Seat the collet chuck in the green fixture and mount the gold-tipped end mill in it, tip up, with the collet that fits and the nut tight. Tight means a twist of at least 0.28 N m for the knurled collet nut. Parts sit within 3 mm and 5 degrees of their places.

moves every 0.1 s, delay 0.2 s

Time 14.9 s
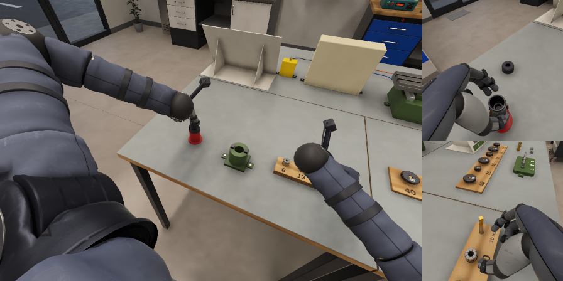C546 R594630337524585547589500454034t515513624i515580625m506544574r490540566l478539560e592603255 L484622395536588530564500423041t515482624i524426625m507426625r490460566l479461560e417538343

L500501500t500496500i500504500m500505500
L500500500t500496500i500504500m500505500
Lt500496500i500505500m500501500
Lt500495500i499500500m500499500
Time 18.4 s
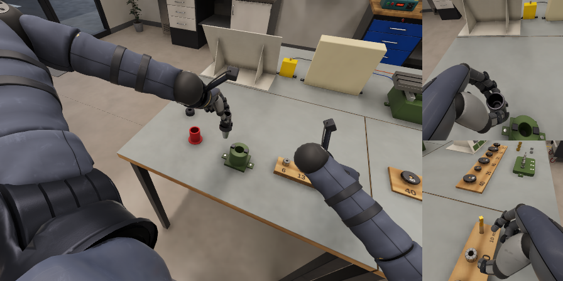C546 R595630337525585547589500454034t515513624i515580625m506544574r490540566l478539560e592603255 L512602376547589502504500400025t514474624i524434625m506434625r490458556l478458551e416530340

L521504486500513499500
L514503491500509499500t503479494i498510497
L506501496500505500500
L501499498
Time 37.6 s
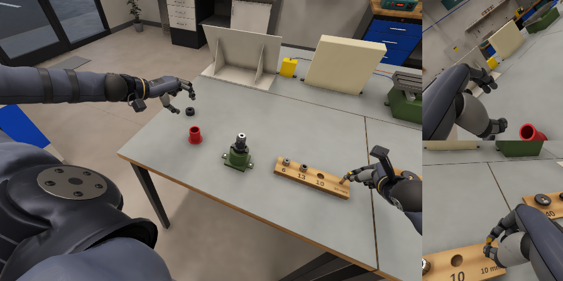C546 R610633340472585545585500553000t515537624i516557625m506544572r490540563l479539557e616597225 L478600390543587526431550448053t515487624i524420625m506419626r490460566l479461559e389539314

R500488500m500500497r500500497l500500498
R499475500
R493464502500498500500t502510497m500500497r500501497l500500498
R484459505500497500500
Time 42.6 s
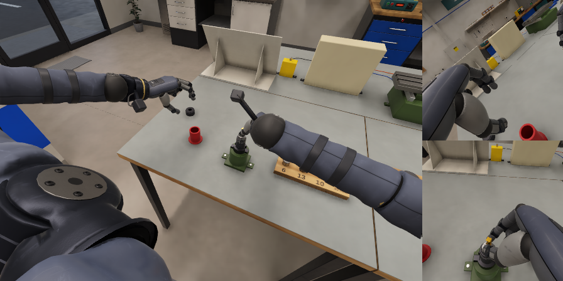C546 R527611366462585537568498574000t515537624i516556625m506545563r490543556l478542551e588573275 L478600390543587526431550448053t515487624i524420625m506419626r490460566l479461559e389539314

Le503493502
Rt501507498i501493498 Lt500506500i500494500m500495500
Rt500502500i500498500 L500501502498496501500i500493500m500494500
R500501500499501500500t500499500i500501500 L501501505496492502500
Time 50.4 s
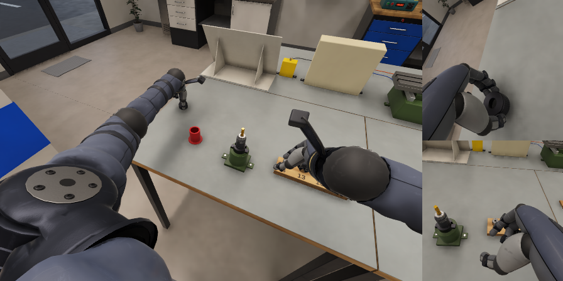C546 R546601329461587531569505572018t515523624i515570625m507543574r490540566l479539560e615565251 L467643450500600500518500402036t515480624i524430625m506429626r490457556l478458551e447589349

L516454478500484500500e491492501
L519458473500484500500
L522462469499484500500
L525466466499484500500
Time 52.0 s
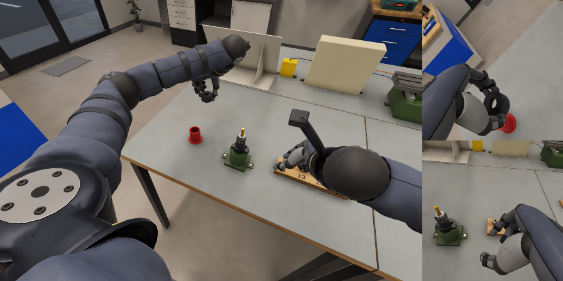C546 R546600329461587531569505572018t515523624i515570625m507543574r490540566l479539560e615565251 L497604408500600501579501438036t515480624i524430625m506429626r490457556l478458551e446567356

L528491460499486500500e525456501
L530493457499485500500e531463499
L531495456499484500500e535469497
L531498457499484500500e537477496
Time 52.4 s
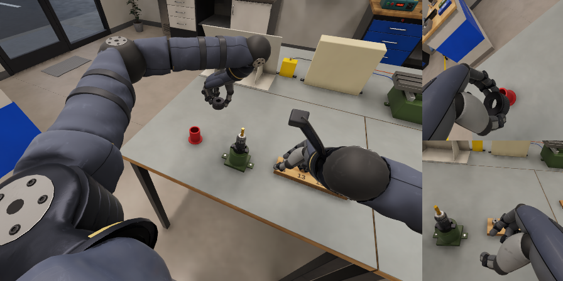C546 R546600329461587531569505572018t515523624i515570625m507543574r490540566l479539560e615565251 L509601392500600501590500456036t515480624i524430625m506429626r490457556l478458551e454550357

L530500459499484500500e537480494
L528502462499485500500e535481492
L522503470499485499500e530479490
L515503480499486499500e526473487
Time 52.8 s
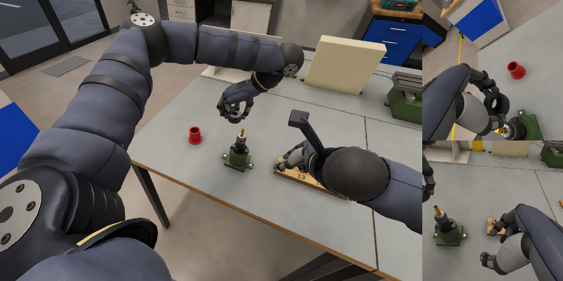C546 R546601329461587531569505572018t515523624i515570625m507543574r490540566l479539560e615566251 L521601374499600501598501478036t515480624i524430625m506429626r490457556l478458551e468539355

L507501491499491499500e516479490
hold
hold
L500499500
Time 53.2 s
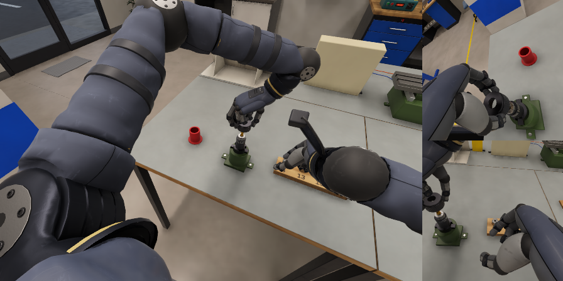C546 R546601329461586531569505572018t515523624i515570625m507543574r490540566l479539560e615566252 L526602367500600501600500495036t515480624i524430625m506429626r490457556l478458551e479529351

hold
hold
L501499499
hold
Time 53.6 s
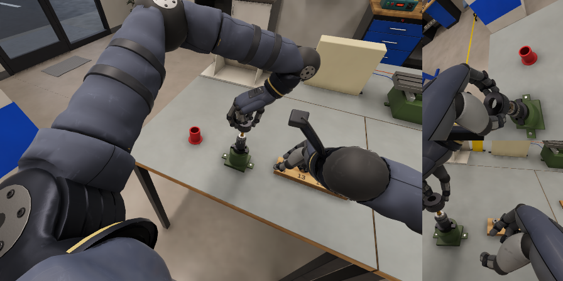C546 R546601329461587531569505572018t515523624i515570625m507543574r490540566l479539560e615566251 L526602367500600500600500494036t515480624i524430625m506429626r490457556l478458551e479529351

hold
L499500500
L498507501
L497515502
L498521502
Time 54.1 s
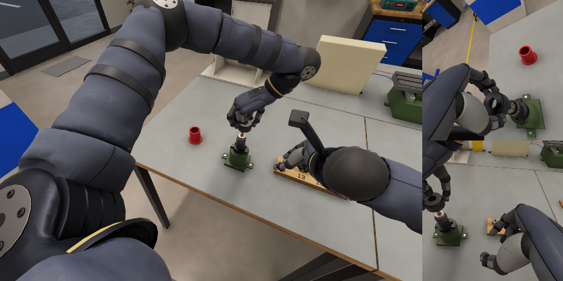C546 R546601329461587531569505572018t515523624i515570625m507543574r490540566l479539560e615566251 L526602367500600500600500494036t515480624i524430625m506429626r490457556l478458551e479529351

L499522501
L500518500e506505500
L500512500e505501499
L500508499e504500499
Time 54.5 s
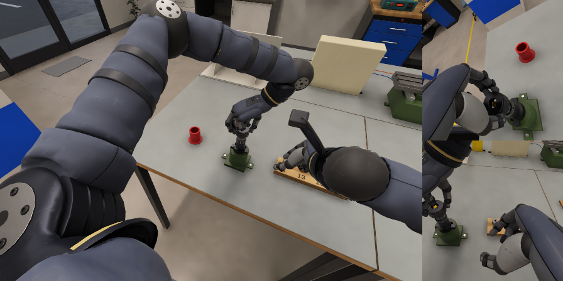C546 R546601329461587531569505572018t515523624i515570625m507543574r490540566l479539560e615566251 L526610368500600500600500494036t515480624i524430625m506429626r490457556l478458551e480534352

L500507499
hold
hold
hold
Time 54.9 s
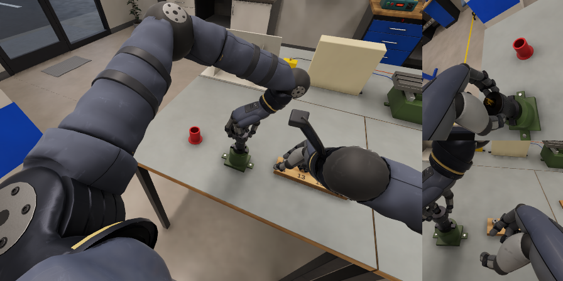C546 R546601329461586531569505572018t515523624i515570625m507543574r490540566l479539560e615566251 L526614368500600500600500494036t515480624i524430625m506429626r490457556l478458551e481534352

L500501500500511500500
L500501500500524500500
L499500500500537500500
L499501500500547500500
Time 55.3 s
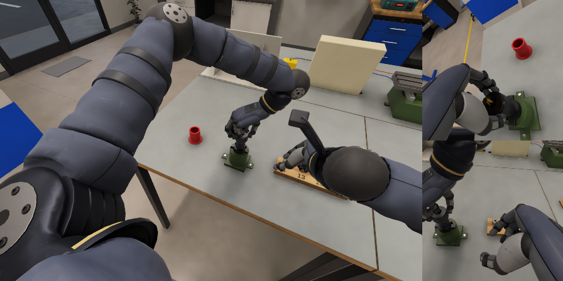C546 R546601329461586531569505572018t515523624i515570625m507543574r490540566l479539560e615566251 L526615368500600500599500488036t515480624i523430625m505429626r490457556l478458551e481534352

L500501500500551500500e473495504
L500501500500552500500t499479495m501510496e463507508
L500501500500553500500e454514509
L500501500500553500500
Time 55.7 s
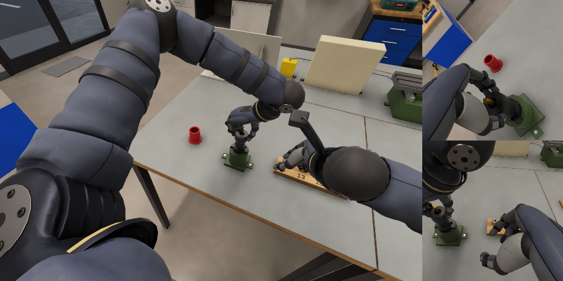C546 R546601329461586531569505572018t515523624i515570625m507543574r490540566l479539560e615566252 L526615368500600500573500432036t516480624i523430625m505430626r490457556l478458551e473531353

L500501500500552500500e448514502
L499501500500552500500
L499501500499551499500
L499501500499550499500e448519492
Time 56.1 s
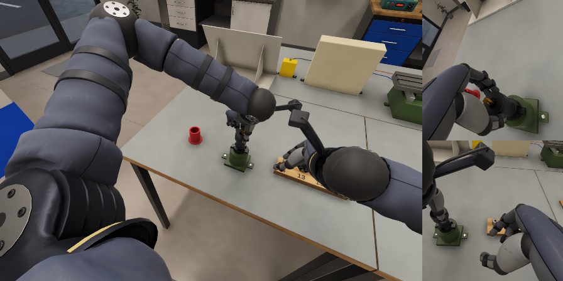C546 R546601329461586531569505572018t515523624i515570625m507543574r490540566l479539560e615566252 L526615368499600500504500400036t516480624i523430625m507429625r490457556l478458551e454536355

L499501500500547500500
L499501500500543500500
L499501500499539500500
L499501500499535499500
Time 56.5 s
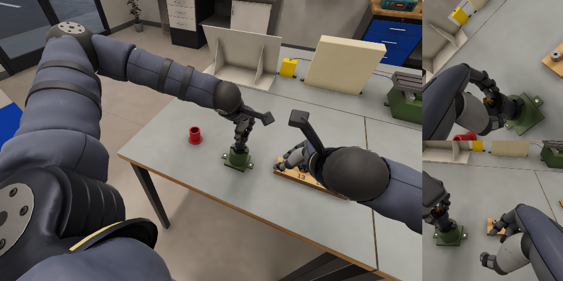C546 R546601329461586531569505572018t515523624i515570625m507543574r490540566l479539560e615566251 L527615367499600500436500423036t515480624i524430625m507429625r490457556l478458551e434542352

L498501501499533499500
L498501501500532500500
L499501501500532500500
L499501501499532500500
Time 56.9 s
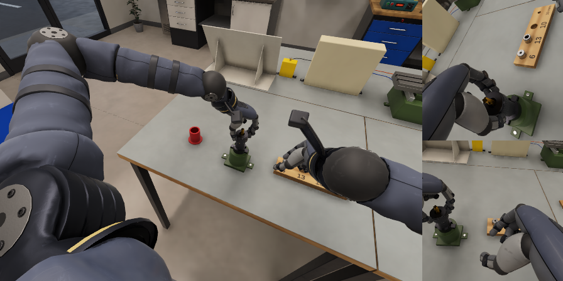C546 R546601329461586531569505572018t515523624i515570625m507543574r490540566l479539560e615566251 L526615367499600500406499467036t515480624i524430625m507429625r490457556l478458551e427543350

L499501501499533500500
L499501501499538500500
L499501501499543500500
L499501501499548500500
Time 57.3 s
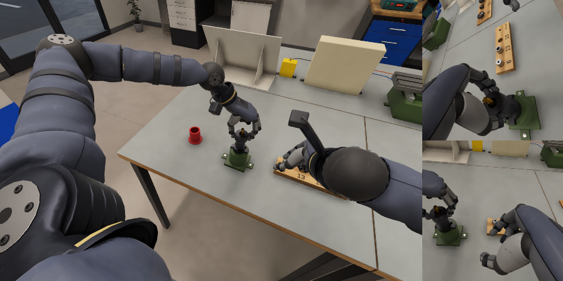C546 R546601329461586532569505572018t515523624i515570625m507543574r490540566l479539560e615566252 L526615367499600501401499514036t515480624i524430625m507429625r490457556l478458551e429547351

L500501501499551501500e542507511
L500501501499552501500
L500501501499553501500e551503507
L500501501499553501500
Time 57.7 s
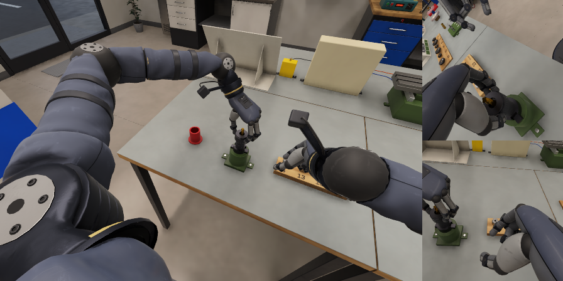C546 R546601329461587532569505572018t515523624i515570625m507543574r490540566l479539560e615566252 L526615367500600501425500567036t515480624i524430625m507429625r490457556l478458551e442552356

L500501501500552501500e548501501
L500501501500552501500
L500500501500553501500e539495496
L500500501500546501500
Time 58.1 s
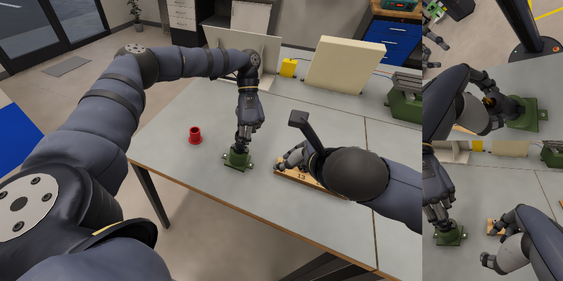C546 R546601329461587531569505572018t515523624i515570625m507543574r490540566l479539560e615566252 L526615367501600500503500600036t515480624i524430625m507429625r490457556l478458551e462553358

L501500500500535501500
L500500500500522501500
hold
hold
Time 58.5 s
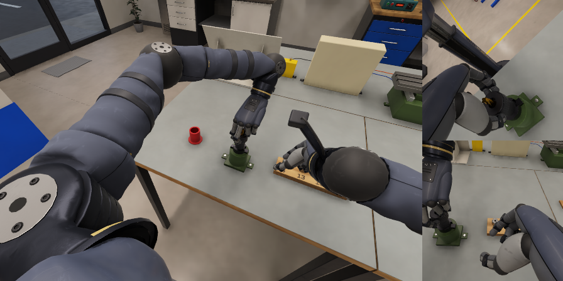C546 R546601329461586531569505572018t515523624i515570625m507543574r490540566l479539560e615566252 L525615368500600500563500577036t515480624i524430625m507429625r490457556l478458551e474552356

Lt501480496
Lt501490499i499505499m500505499
L500501500500497500500t500501500i500499500m500499500
L501501500500487500500t500502500i500498500m500498500
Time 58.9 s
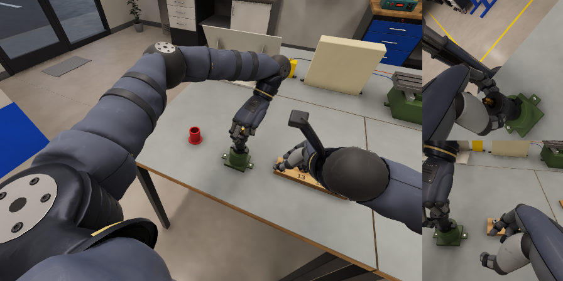C546 R546601329461586531569505572018t515523624i515570625m507543574r490540566l479539560e615566251 L525615368500600500569500572036t515480624i524430625m507429625r490457556l478458551e475552356

L501501500500476500500t500503500i500497500m500497500e490501501
L500501500500463500500t500503500i500497500m500497500
L500500500500452500500e469501503
L500499500500447499500t500501500
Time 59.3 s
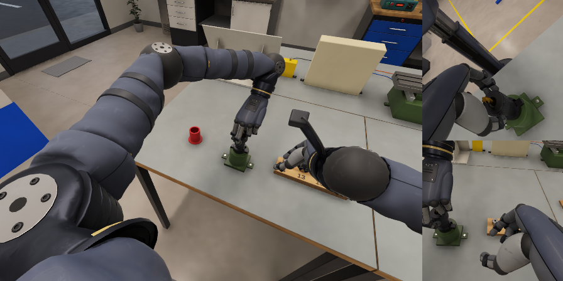C546 R546600329461586531569505572018t515523624i515570625m507543574r490540566l479539560e615565251 L526615367499600500549500587042t515483624i524427626m507426625r490457556l478458551e474552356

L499499499500446499500t500499500i500498500r500502504l500501504
L499499499500446499500r500501504l500501503e449497498
L500499500500446499500r500502507l501502506
L501499500500446499500m499500500r500500504l500501503
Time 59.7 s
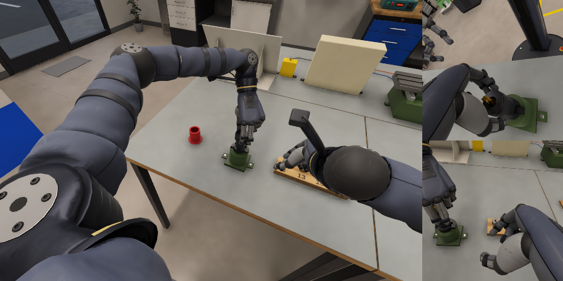C546 R546600329461586531569505572018t515523624i515570625m507543574r490540566l479539560e615565251 L526615367499600500474500597045t515484624i524425626m507424626r490458558l478459552e458553357

L500500499500446499500r500500504l500500503e452495489
L500500499500451499500r500500502l500500502
L500499500501456499500r500500502e471484489
L500499500501460500500r500500502l501500502
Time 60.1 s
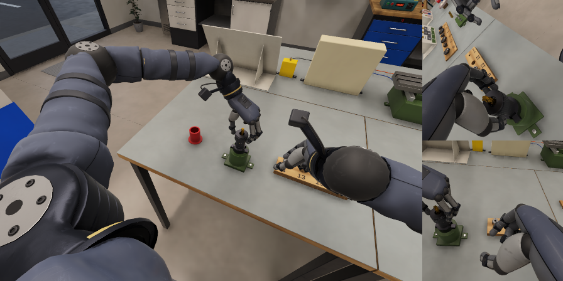C546 R546601329461586531569505572018t515523624i515570625m507543574r490540566l479539560e615565251 L526616367499600500418499557045t515483624i524424626m506424626r490459563l478460557e438551354

L501499499500465500500r500500502
L501500499500468499500r500501501l500500501
L500500499500469499500r500501501e495496497
L500500499500468500500e496505499
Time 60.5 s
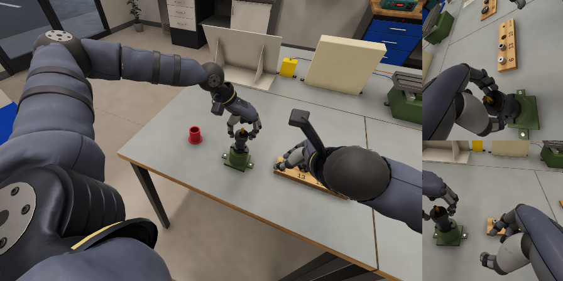C546 R546600329461586531569505572018t515523624i515570625m507543574r490540566l479539560e615565251 L526615368499600500400499496045t515483624i524424626m506424626r490459566l479460559e429545351

L500500500500467500500e498513501
L501499501501466500500e501517503
L501499501501460500500e510517506
L501500501500453500500
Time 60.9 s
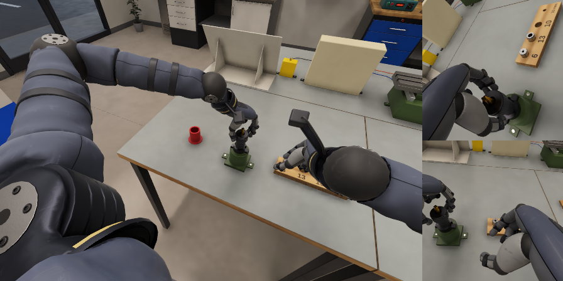C546 R546600329461587531569505572018t515523624i515570625m507543574r490540566l479539560e615565251 L526615367499600500410499456045t515483624i524424626m506424626r490460566l478461559e427546350

L501500501500449500500
L501499501501447500500
L500500500501446501500e551496512
L500500500500445501500e554495509
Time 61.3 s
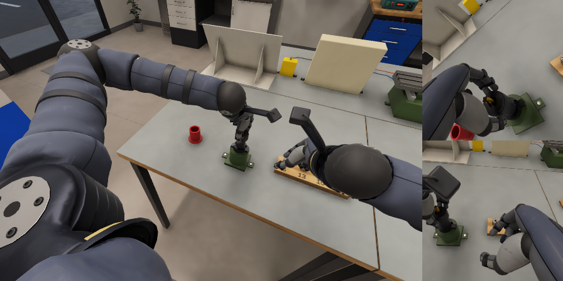C546 R546599329461586531569505572018t515523624i515570625m507543574r490540566l479539560e615565252 L526614368500600499464500407045t515483624i524424626m506424626r490460566l478461559e435550354

L500500500500445501500e553498505
L499501499500446501500e549494501
L499501499499446501500e547481497
L500499500499446501500e545473493
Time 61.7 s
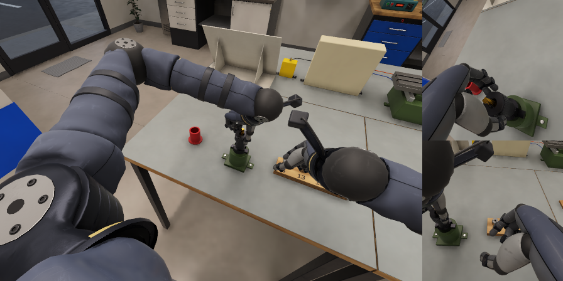C546 R546601329461587531569505572018t515523624i515570625m507543574r490540566l479539560e615565252 L526615368501600500542500409045t515483624i524424626m506424626r490460566l478461559e456550357

L500498500500452501500e536477492
L500498500500463501500e524488494
L500499500499477501500
Le506497498
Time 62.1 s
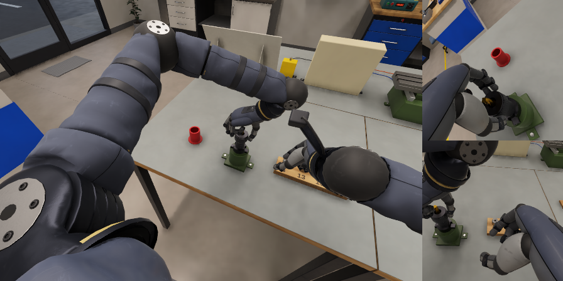C546 R546601329461587531569505572018t515523624i515570625m507543574r490540566l479539560e615566252 L526615368500600501589500455045t515483624i524424626m506424626r490460566l478461559e473542355

L499500500500498500500
hold
Lt500499500i500501500m500501500
L500500499500501500500t500495500i500505500m500506500
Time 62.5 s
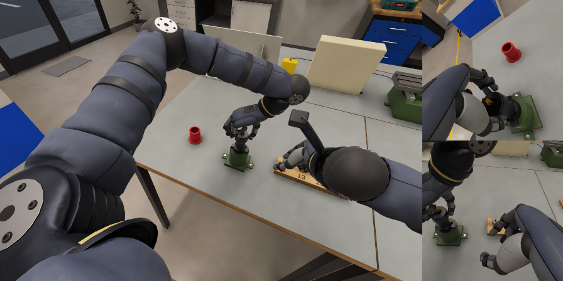C546 R546601329461587531569505572018t515523624i515570625m507543574r490540566l479539560e615566251 L526615368500600500597501474045t515483624i524424626m506424626r490460566l478461559e477540354

hold
L500500500500501500500t500499500i500505500m500506500
L500500500500502500500i500506500m500501500
L500500500t500499500i500501500m500502500
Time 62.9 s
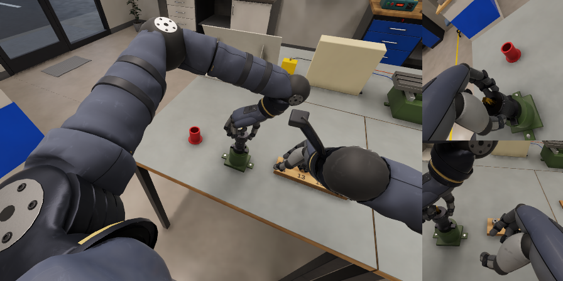C546 R546601329461586531569505572018t515523624i515570625m507543574r490540566l479539560e615565251 L526615368500600500596501473039t515481625i524428626m506428626r490460566l478461559e477540354

L500500500500502500500t501490498i500503499m500505498r500500499
L500500500500505500500t501482497i499506498m500508497r500500497l501500497
L500500500500509500500t501483497
L500500501500521500500t500484497i499507499r500500497
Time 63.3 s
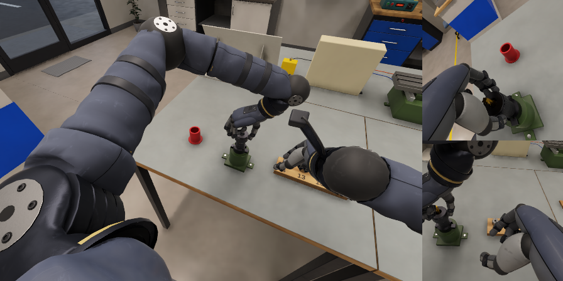C546 R546601329461586531569505572018t515523624i515570625m507543574r490540566l479539560e615565251 L526615368500600500595501470037t515481624i524429625m506429626r490460566l478461559e477540354

L500500501500538500500m500508498r500500497l501499498
L500500501500549500500r500500497l501499498e474487501
L500500501500553500500r500500497l500500498
L500500500500553500500t501482496i499508498m500509497r500500497l500500498
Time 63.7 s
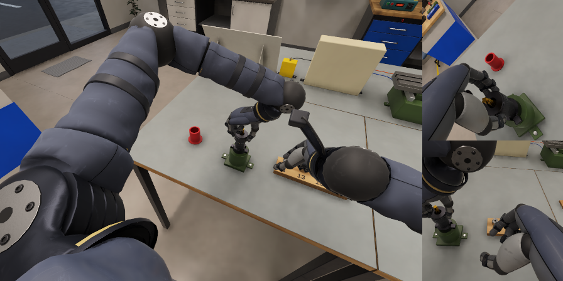C546 R546601329461586531569505572018t515523624i515570625m507543574r490540566l479539560e615566252 L526615368500600500575501434036t515480624i524430626m506429626r490460562l479460556e473538355

L500500500499552500500t501480496l500500498
L500500500499552500500t501478495i499509498m500510497r500499497l500499498e449508499
L500500500500553500500l500499498
L500500499500553499500e444519493
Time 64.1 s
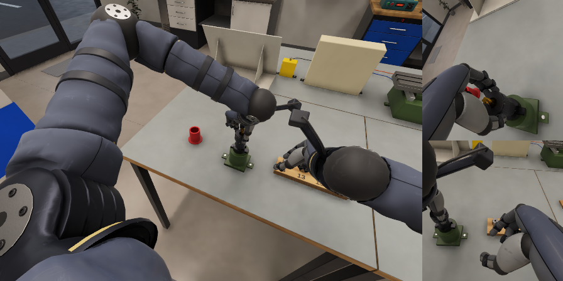C546 R546601329461586531569505572018t515523624i515570625m507543574r490540566l479539560e615565251 L526615368499600500507500400036t516480624i524430625m506430625r490460559l479460553e457535355

L500500499500553499500t500479495r499499499l500499499
L500500500500548500500
L500500500499541500500
L500500500499537500500i499510497m500511496r500498499
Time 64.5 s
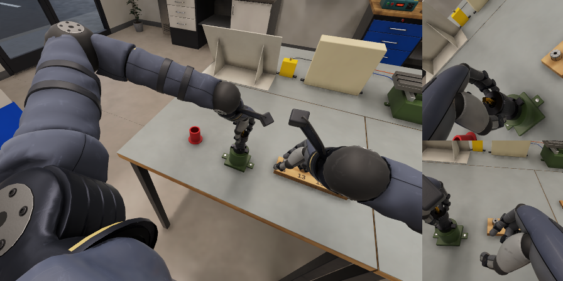C546 R546600329461586531569505572018t515523624i515570625m507543574r490540566l479539560e615565251 L526615367499600500442500418035t516480624i524430626m506429626r490459557l478459551e435542352

L499500500499534499500
L499500500499532499500
L499500500499531500500
L500500500500531500500
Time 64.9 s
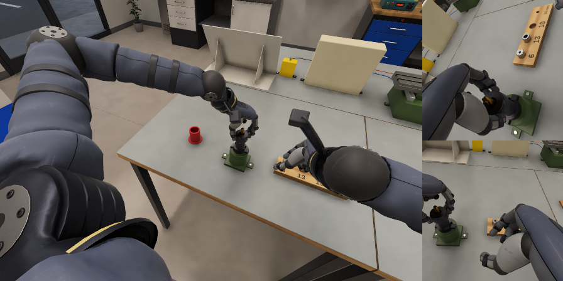C546 R546600329461586531569505572018t515523624i515570625m507543574r490540566l479539560e615565251 L526615367500600500405500468035t516480624i524430625m506429626r490457556l478458551e427543350

L500500500500534500500
L499500500499536500500
L499500500499539500500
L499500500499546501500e531509511
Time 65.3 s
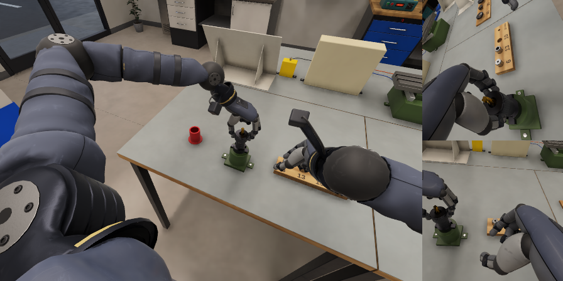C546 R546600329461586531569505572018t515523624i515570625m507543574r490540566l479539560e615565252 L526615368500600501401500516035t516480624i524430625m506429626r490457556l478458551e429546351

L500500500499551501500
L500500500499553501500
L499500500499554500500e549504508
L499500500500554501500
